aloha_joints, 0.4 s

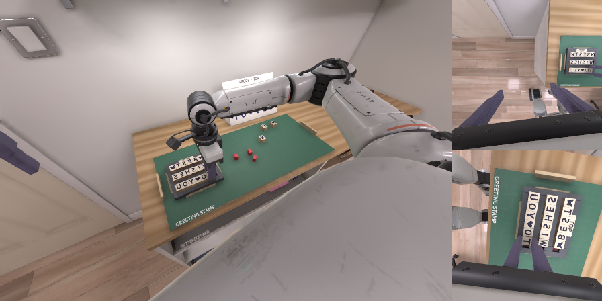R joints 88 45 -96 113 -94 84 -13, 413 -175 46, 0 0 -100, 99 -15 0, 25. L joints 124 41 -98 94 -63 102 -125, 440 200 297, 0 0 -100, 0 -100 0, 128. Torso joints 324. Base. Camera 135 -46 492, 55 -39 -74, -58 -82 0
[2.164, 0.708, -1.716, 1.649, -1.102, 1.778, -2.184, 1.00, 1.533, 0.777, -1.670, 1.965, -1.643, 1.466, -0.227, 0.20, 0.324, 0.000, 0.000, 0.000]

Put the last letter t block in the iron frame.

[2.163, 0.708, -1.716, 1.648, -1.102, 1.778, -2.185, 1.00, 1.523, 0.772, -1.675, 1.959, -1.654, 1.457, -0.227, 0.31, 0.324, 0.000, 0.000, 0.000]
